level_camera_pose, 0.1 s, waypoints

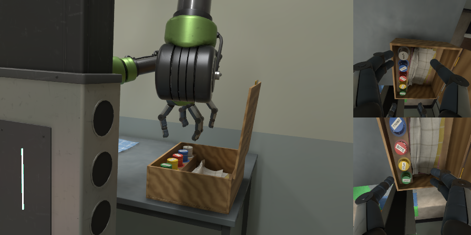R 23 218 935, 5 100 -2, 94 -5 -33, 76, tips 0 -48 146, 12 46 147, -12 46 147. L 87 218 1118, 5 100 -1, 94 -5 -33, 77, tips 0 48 146, 12 -46 147, -12 -46 147. Base. Camera 1200, 1 18 98, 100 -5 0
R506555484505600498594495467076t500500500i500500500m500500500 L522555529505600499594495467077t500500500i500500500m500500500 B500500500

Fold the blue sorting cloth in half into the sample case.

R496550501505600498594495467083t500497500i500504500m500504500 L514550547506600497594493467084t500503500i500496500m500496500
